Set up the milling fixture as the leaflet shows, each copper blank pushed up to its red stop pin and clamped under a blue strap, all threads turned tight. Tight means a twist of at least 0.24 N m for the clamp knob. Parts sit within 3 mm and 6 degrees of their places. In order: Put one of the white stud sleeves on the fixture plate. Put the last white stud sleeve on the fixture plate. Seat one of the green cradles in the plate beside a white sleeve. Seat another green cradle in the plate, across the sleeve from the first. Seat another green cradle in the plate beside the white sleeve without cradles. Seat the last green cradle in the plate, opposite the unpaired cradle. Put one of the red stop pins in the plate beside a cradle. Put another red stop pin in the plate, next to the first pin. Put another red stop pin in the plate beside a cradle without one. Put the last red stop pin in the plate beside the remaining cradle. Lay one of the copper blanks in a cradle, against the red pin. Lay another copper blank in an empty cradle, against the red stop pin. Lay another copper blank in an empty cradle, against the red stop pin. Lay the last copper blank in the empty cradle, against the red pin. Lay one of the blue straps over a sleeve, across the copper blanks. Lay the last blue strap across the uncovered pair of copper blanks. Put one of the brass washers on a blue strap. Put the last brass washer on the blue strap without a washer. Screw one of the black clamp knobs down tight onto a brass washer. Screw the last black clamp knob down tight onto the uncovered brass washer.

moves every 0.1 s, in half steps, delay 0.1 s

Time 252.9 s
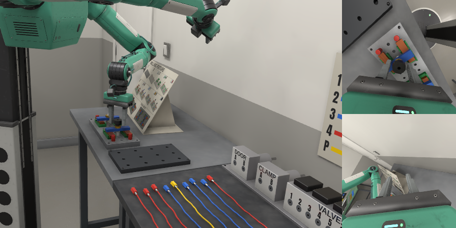C517 R535525583511549587578550462040e464486470 L458618601500600501403500526047e473556692

L497500499499392498500
L496500500500392500500
L496498500500392500500e448542501
L497498499501392497500
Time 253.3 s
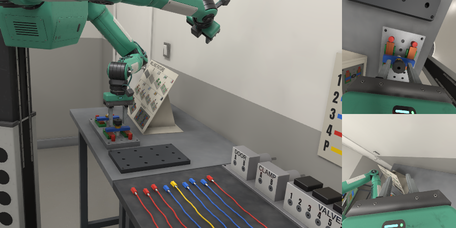C517 R535525583511549587578550462040e464486470 L457618601500600500422500438047e460567693

L498498501501392497500
L498500501499390498500
L498500501499406498478e448532492
L498498501500484500500
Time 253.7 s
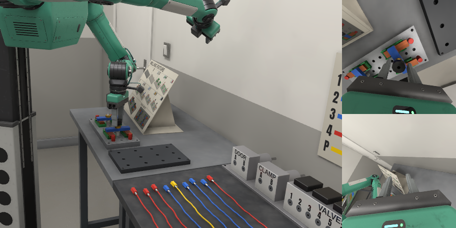C517 R535525583511549587578550462040e464486470 L457618601500600500492500400047e446576692

L500498500500566500500
L499498498500604500500
L499498498500610500500
L499498498500612500500e568452501
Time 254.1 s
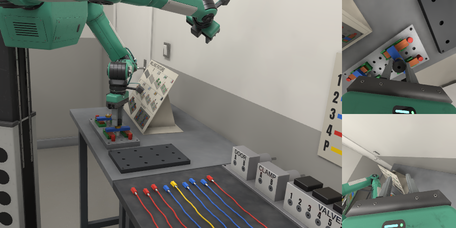C517 R535525583511549587578550462040e464486470 L457618601500600501449501414035e457569693

L499498498498612501500
L499498498499612503500
L498498496501612502500
L498498496499610503500e558450488
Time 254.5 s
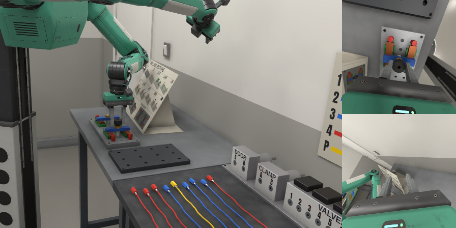C517 R535525583511549587578550462040e464486470 L458618601501600501402501480035e469559692

L498498496499610503500
L497498497501612502500
L497498497501612502500
L497498497501612502500
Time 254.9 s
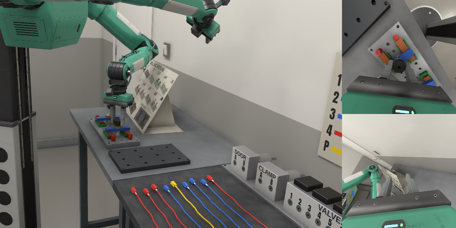C517 R536525583511549587578550462040e464486470 L458618601501600500419501558035e480549689

L497498497501612502500
L497498499501610502500e548444470
L496498500501610502500
L496498500501612502500
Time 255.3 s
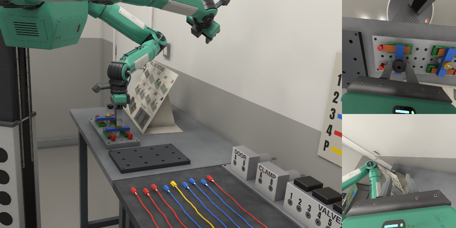C517 R535525583511549587578550462040e464486470 L458618601501600500488500599035e490538684

L496498502501610502500
L496498502503608501500
L496498502503608501500
L497498503503610501500
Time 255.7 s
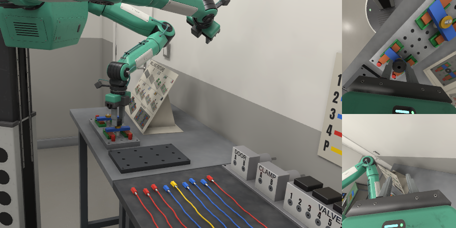C517 R535525583511549587578550462040e464486470 L458618600501600500566500575035e497526675

L499498503503610501500
L499498503503608501500
L500498504500600500500
L500498504500562500500
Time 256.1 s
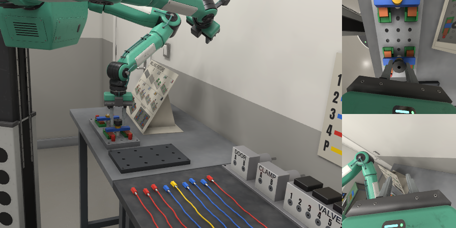C517 R535525583511549587578550462040e464486470 L457618600500600500600500502035e503514664

L502498504502522499500
hold
hold
L499498503500500500500
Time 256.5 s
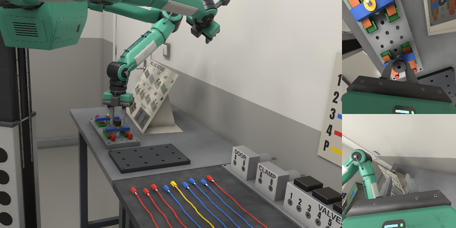C517 R535525583511549587578550462040e464486470 L457618600500600500599500483035e503512662

hold
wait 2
L498498501500500500500
hold
hold
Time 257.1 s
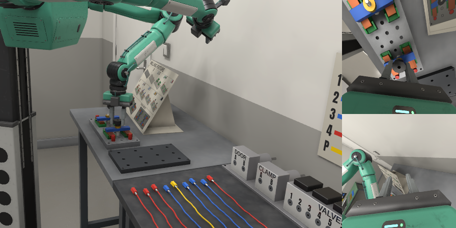C517 R535525583511549587578550462040e464486470 L457618600500600500598500482035e503512662

hold
L499498503500490500511
L499498503502450499500
L500498504502410499500
L499498503500394500500
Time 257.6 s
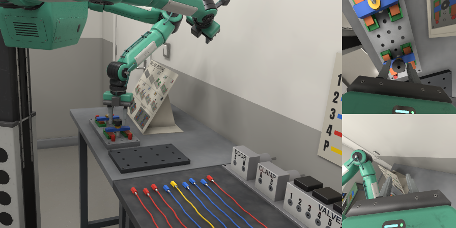C517 R535525583511549587578550462040e464486470 L457618600500600500600500499046e503515665

L499500503499392498500
L498500501499392498500
L497500499499392498500
L496500500500392500500
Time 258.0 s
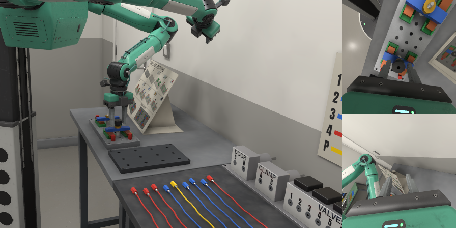C517 R535525583511549587578550462040e464486470 L458618601500600500569500572046e497527676

L498500501500392500500
L498498501501392497500
L496498502501392497500
L497500499499392498500
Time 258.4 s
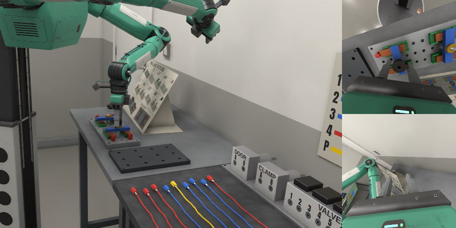C517 R535525583511549587578550462040e464486470 L458618601500600500494500600046e489539684

L498500501500392500500
L498500501502392499500
L498500501501392497500
L497500499501392497500
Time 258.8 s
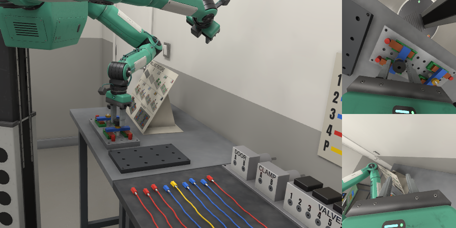C517 R535525583511549587578550462040e464486470 L458618601500600501416499554046e477553690

L496498500499392498500e455540513
L497498499499392498500
L498500501500392500500
L497500499500392500500
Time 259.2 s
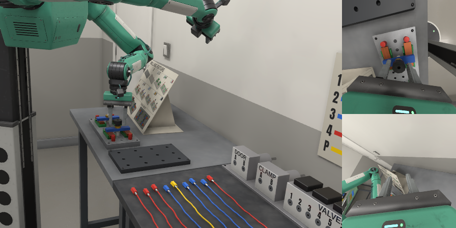C517 R535525583511549587578550462040e464486470 L458618600500600500403500475046e466562693

L497498499501392497500
L497498499501392497500e447540499
L498500501499392498500
L498500501499392498500
